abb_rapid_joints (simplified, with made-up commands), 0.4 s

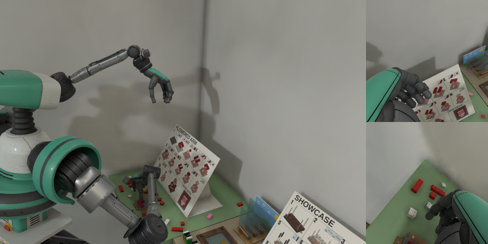R joints 22 48 -34 113 67 -57 -26, 434 -120 46, 4 9 -99, 48 87 10, 37, tips 15 11 124, 15 83 126, 6 44 74, -10 41 66, -21 39 59. L joints 125 -11 -81 36 111 -79 26, 510 -197 499, -27 -22 -94, -82 57 10, 45, tips 15 -17 124, 21 -77 125, 4 -77 125, -13 -77 122, -28 -80 109. Torso joints 267. Base. Camera -427 -862 878, 79 47 -38, 52 -85 3
T_ROB_R: MoveAbsJ [22.1,48.0,-33.6,113.0,66.9,-56.7,-26.4], v10, fine, tool0;
T_ROB_R: g_MoveTo 37.1;
T_ROB_R: Set_thumb [15.3,11.0,124.1];
T_ROB_R: Set_index [15.2,82.6,125.7];
T_ROB_R: Set_middle [5.9,43.6,74.2];
T_ROB_R: Set_ring [-9.7,40.5,65.7];
T_ROB_R: Set_little [-21.4,39.4,59.2];
T_ROB_L: MoveAbsJ [124.7,-11.4,-81.3,35.6,111.4,-78.7,26.0], v10, fine, tool0;
T_ROB_L: g_MoveTo 44.9;
T_ROB_L: Set_thumb [15.2,-17.1,124.3];
T_ROB_L: Set_index [20.8,-77.1,124.9];
T_ROB_L: Set_middle [3.7,-76.8,125.0];
T_ROB_L: Set_ring [-12.9,-77.4,121.7];
T_ROB_L: Set_little [-27.9,-79.6,109.4];
Set_torso [267.3];
Set_base [0.0,0.0,0.0];

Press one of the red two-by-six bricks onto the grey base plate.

T_ROB_R: MoveAbsJ [20.1,47.3,-34.6,110.6,66.3,-53.9,-29.0], v60, fine, tool0;
T_ROB_R: g_MoveTo 37.2;
T_ROB_R: Set_thumb [15.2,10.5,124.5];
T_ROB_R: Set_index [15.1,82.3,125.7];
T_ROB_R: Set_middle [6.2,43.6,74.5];
T_ROB_R: Set_ring [-9.7,40.8,65.1];
T_ROB_R: Set_little [-20.8,39.4,58.6];
T_ROB_L: MoveAbsJ [124.6,-12.2,-81.3,34.0,111.5,-78.9,25.2], v20, fine, tool0;
T_ROB_L: g_MoveTo 45.1;
T_ROB_L: Set_thumb [15.1,-17.2,124.3];
T_ROB_L: Set_index [20.8,-77.6,124.8];
T_ROB_L: Set_middle [3.7,-76.7,124.9];
T_ROB_L: Set_little [-28.0,-79.3,109.3];
Set_base [-0.1,0.0,0.0];
